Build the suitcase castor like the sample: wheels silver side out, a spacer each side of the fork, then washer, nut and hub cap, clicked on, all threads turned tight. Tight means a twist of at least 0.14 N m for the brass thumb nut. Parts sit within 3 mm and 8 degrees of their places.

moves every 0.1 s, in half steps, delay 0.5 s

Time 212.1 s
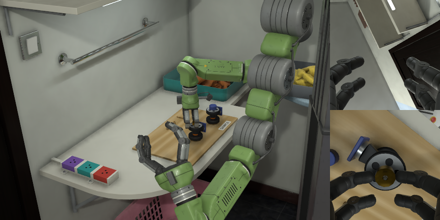C526 R518715649500600500516500401026t519479631i518521631m482520630r482479631e595649641 L490636492465427558411545502061t519539647i518461647m482461647r482539647e556651511

hold
R502498501500500500500
hold
hold
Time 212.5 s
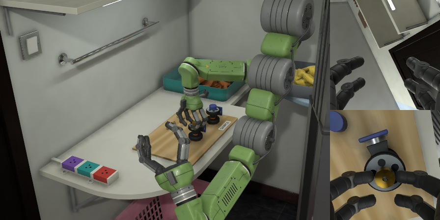C526 R520715646501600500567499426026t519479631i518521631m482520630r482479631e596648641 L490635492465427558411545502061t519539647i518461647m482461647r482539647e556651511

Rt500503499i500497500m500498500r500503500
Rt500505499i500495500m500496500r500505500
Rt500505500i500495500m500495501r500505500
R500500500t500499500i500500499m500496501r500505500
Ri500500499m500495500r500505500
R502500501m500495500r500505500
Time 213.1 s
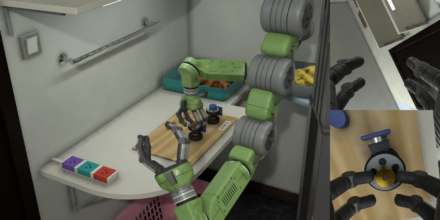C526 R519715646501600500569500427026t519479631i518521631m482520630r482479631e596648641 L490636492465427558411545502061t519539647i518461647m482461647r482539647e556651511

Rm500495500r500505500
Rm500495500r500505500
Rm500495500r500505500
Rm500495500r500505500
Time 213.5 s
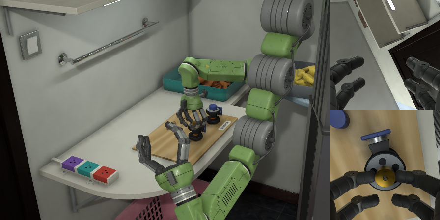C526 R519715646501600500568500427023t519481631i518520631m482516631r482484631e596648641 L490636492465427558411545502061t519539647i518461647m482461647r482539647e556651511

Rt500505499i500496498m500496498r500503498
Rt500511495i500486493m500489492r500511492
Rt500516491i500478487m500482485r500518485
Rt500516490i500476485m500480484r500520484
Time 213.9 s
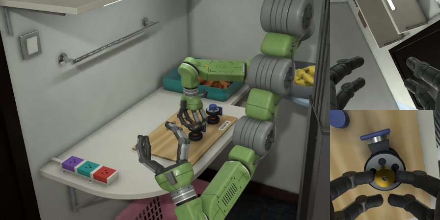C526 R519715646501600500568500427025t519480631i518520631m482510631r482491631e596648641 L490636492465427558411545502061t519539647i518461647m482461647r482539647e556651511

R502498501499504502500t499516491i500475486m500479485r500521486
R499498504500524500500i500476486r500520486
R498498509500546500500
R496498512500570500500r500520485
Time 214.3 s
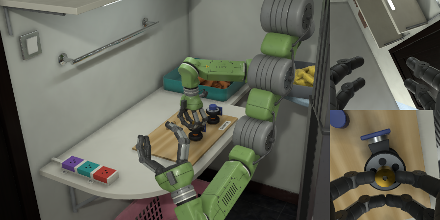C526 R519715646501600500568500427021t519482630i518519630m482506630r482494629e596648641 L490636492465427558411545502061t519539647i518461647m482461647r482539647e556651511

R497498513500586500500
R499498514500592500500
R502498517500594500500
R505500517498596499500
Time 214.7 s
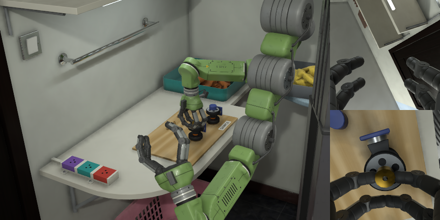C526 R519715646500600500560500420018t518483630i518518630m482505629r482495629e596648641 L490635492465427558411545502061t519539647i518461647m482461647r482539647e556651511

R508500516498596499500
R509498515500596500500
R510498513500594500500
R511498511500594500500
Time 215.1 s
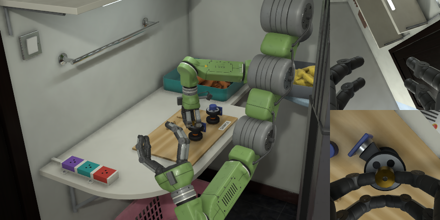C526 R518715649500600500503500400018t518483630i518518630m482505629r482495629e595650641 L490636492465427558411545502061t519539647i518461647m482461647r482539647e556651511

R514498508500590500500
R512498507500572500500
R509498505500550500500
R506498502500526500500
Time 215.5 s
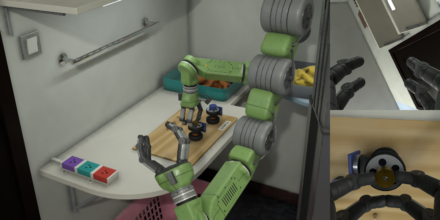C526 R519715652500600499439499421018t518483630i518518630m482505629r482495629e596652641 L490636492465427558411545502061t519539647i518461647m482461647r482539647e556651511

hold
hold
hold
Rt501516490i499476486
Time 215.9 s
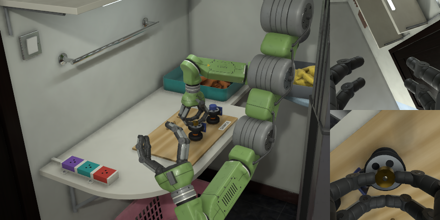C526 R522715654500600499406500467018t518484630i518518630m482505629r482495629e598653640 L490635492465427558411545502061t519539647i518461647m482461647r482539647e556651511

Ri499476486
R502498501i499476486
Ri499476486
Ri499476486
Ri498476486
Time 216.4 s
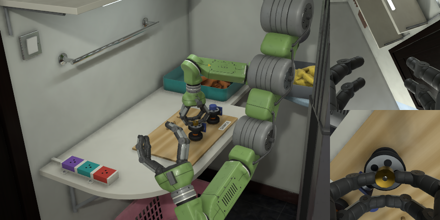C526 R522715654500600500403500474018t518483630i518518630m482505629r482495629e598653640 L490636492465427558411545502061t519539647i518461647m482461647r482539647e556651511

Ri498476486
Ri498476486
R503498502500510500500i498476486
R506498502500520500500i498476486
R506498502499526502500i498476486
R506498502499526502500i498476486
R506498502500524500500i498476486
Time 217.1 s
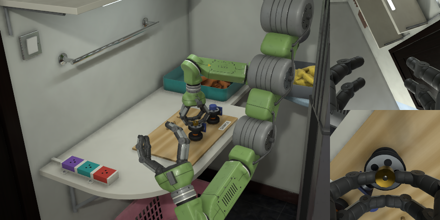C526 R522715654500600500403500474018t519484630i518518630m482505629r482495629e598653640 L490636492465427558411545502061t519539647i518461647m482461647r482539647e556651511

R506498502498526499500i498476485
R506498499498526499500i498476485
R506498499500526500500i498476485
R506498499500526500500i498476486
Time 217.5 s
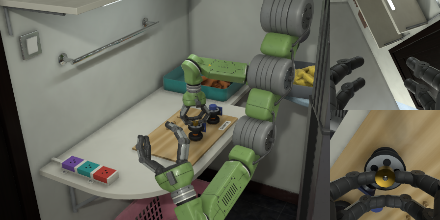C526 R523715654499600499401499487018t519484630i518518630m482505629r482495629e599653640 L490636492465427558411545502061t519539647i518461647m482461647r482539647e556651511

R504498501499524502500i498476486
R504498501499518502500i498476485
R504498501500512500500i498476485
R503498500500510500500i498476485
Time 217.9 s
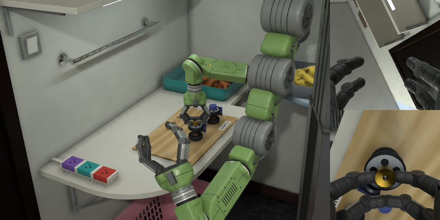C526 R523715654500600499400500503018t519483630i518518630m482505629r482495629e599653640 L490636492465427558411545502061t519539647i518461647m482461647r482539647e556651511

R503498500500510500500t500515492i498478488m500479486r500520487
R503498500500508500500t500512493i498482490m500482489r500517489
R504498501500508500500t500513493i498479489m500481487r500519488
R504498501500512500500t500515491i498477486m500479484r500521484
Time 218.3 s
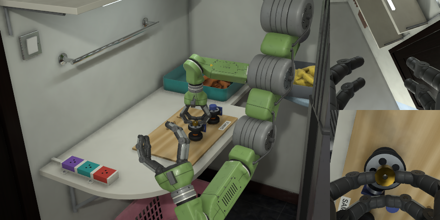C526 R524715654499600499402500519019t519484630i518518630m482505629r482495629e600653640 L490635492465427558411545502061t519539647i518461647m482461647r482539647e556651511

R504498501500514500500i498476485m500478483r500522483
R503500500499510502500i498477485
Ri498477485
Ri498477486
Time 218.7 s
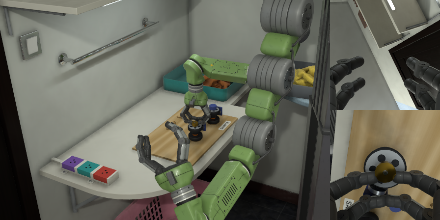C526 R524715654500600499403500525015t519486630i518516630m482505630r482495629e600653640 L490636492465427558411545502061t519539647i518461647m482461647r482539647e556651511

Ri498477486
Rt500512493i499482490m500482488r500517488
Rt500504498i500493498m500493497r500507497
Rt500499500i500500501m500500501r500500501
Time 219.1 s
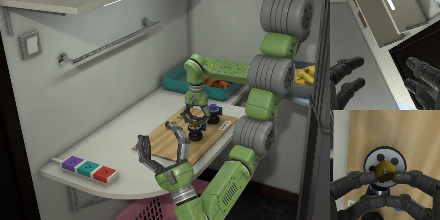C526 R525715654500600499405500533014t519486630i518516630m482505630r482495629e601654640 L490635492465427558411545502061t519539647i518461647m482461647r482539647e556651511

Rt500499500i500501500m500501500r500499500
Rt500498500i500501499m500501499r500499499
Rt500498499i500501499m500502498r500498498
Rt500495500i500505499m500506499r500493499
Rt500489500i500512500m500516500r500484500
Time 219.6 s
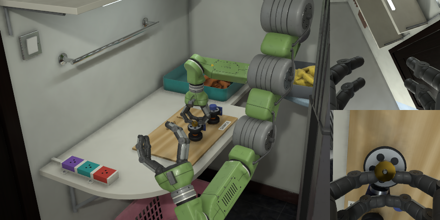C526 R525715654499600499406500533015t519485630i518517630m482506631r482495630e601654640 L490635492465427558411545502061t519539647i518461647m482461647r482539647e556650511

R502498501t499487501i500515501m500519501r500481501
Rt499492501i500509501
Rt499499500i500503500
Rt500502500i500498500
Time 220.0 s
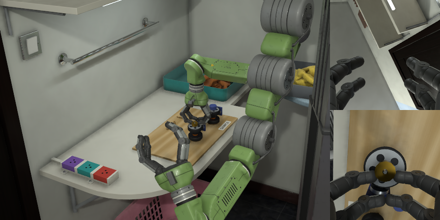C526 R525715653499600499406500533020t519483630i518519630m482508630r482493630e601654640 L490636492465427558411545502061t519539647i518461647m482461647r482539647e556650511

Ri500496500
hold
hold
R499500502500480500500t500503500i500497500m500497500r500503500
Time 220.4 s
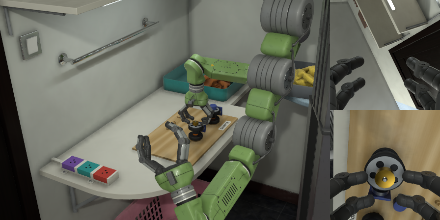C526 R525715653499600499406500533045t519470631i518532631m482525631r482475630e601654640 L490636492465427558411545502061t519539647i518461647m482461647r482539647e556651511

R496500502500458500500t500505500i500495500m500495500r500505500e492492501
R492498504500436500500i500495500m500495500
R490498503500424500500t500503500i500496500m500496500r500504500
R492500501500428500500t500502500i500497500
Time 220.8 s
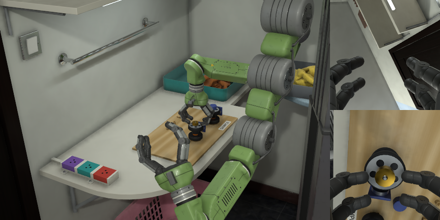C526 R525715653499600499406500533041t518472631i518529631m482528631r482472630e601654640 L490636492465427558411545502061t519539647i518461647m482461647r482539647e556651511

R493500499500444500500t500499499i500497499m500497499r500503499
R497500500500470500500t500504497i500490496m500490496r500509496
Rt500500499i500498500m500498500r500501500
R502498501499498502500t500501501i500502501m500502501r500498501
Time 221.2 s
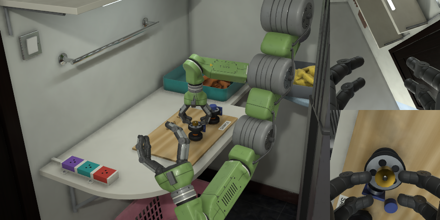C526 R523715654500600499400500500031t519477631i518524631m482523631r482477630e599652640 L490635492465427558411545502061t519539647i518461647m482461647r482539647e555650511

Ri500505502m500505502
Rt500500501
Ri500501500
Rt500504500i500497500m500497500r500502501
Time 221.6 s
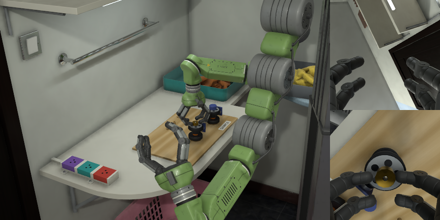C526 R522715653500600499405500468025t519478630i518519630m482519630r482481629e597652640 L490636492465427558411545502061t519539647i518461647m482461647r482539647e555650511

Rt500506500i500495500m500495500r500504501
Ri500495500m500495500r500505500
Rt500499500i500500499m500495500r500505500
Rm500495500r500505500
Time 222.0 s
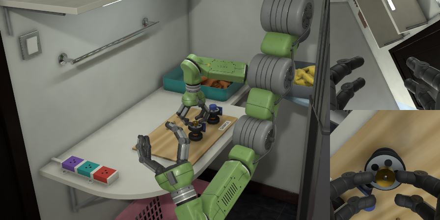C526 R522715653500600499406499467027t519478631i518522631m482521631r482479630e598652640 L490636492465427558411545502061t519539647i518461647m482461647r482539647e555650511

Ri500500499m500495500r500505500
Rt500499500m500495500r500505500
Rm500495500r500505500
Rm500495500r500505500
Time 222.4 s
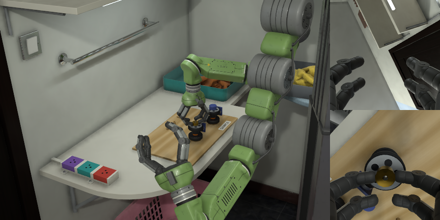C526 R522715653500600499406499467021t519482631i518519631m482516631r482484631e598652640 L490636492465427558411545502061t519539647i518461647m482461647r482539647e555650511

Rm500495500r500505500
Rt500502500m500499500r500501500
Rt500509497i500490496m500492495r500509495
Rt500515492i500481490m500483487r500517487
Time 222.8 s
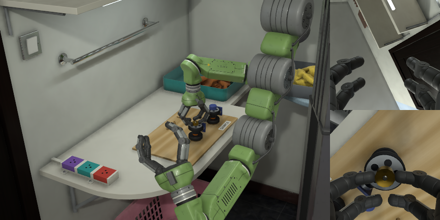C526 R522715653500600499406500467024t519480631i518520630m482510631r482490631e598652640 L490636492465427558411545502061t519539647i518461647m482461647r482539647e555650511

Rt500517490i500476486m500478483r500522483
Rm500479484
Rt500517490i500475485
Rm500479485
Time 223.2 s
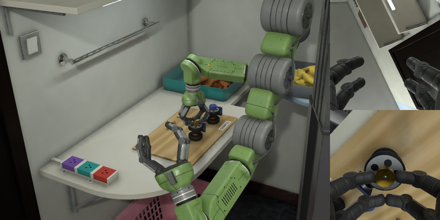C526 R522715653500600499406499467021t519482631i518519630m482506630r482493630e598652640 L490636492465427558411545502061t519539647i518461647m482461647r482539647e555650511

hold
hold
R503500502500508500500
R506500502500516500500
